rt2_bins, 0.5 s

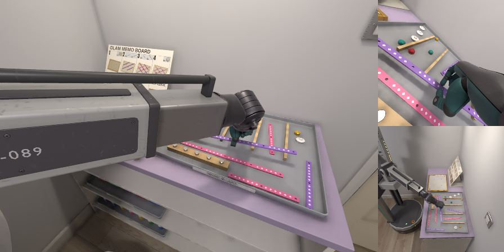R 669 -255 48, 1 0 -100, 98 18 1, 0, tips 18 35 105, 19 59 104, 6 33 76, -8 29 69, -17 31 61. Base. Camera 182 -360 458, 69 42 -58, 51 -86 -1

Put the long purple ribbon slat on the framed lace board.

0 126 149 144 128 130 134 255 128 128 128 128 128 128 128 128 128 128 128 128 128 128 128 128 128 128
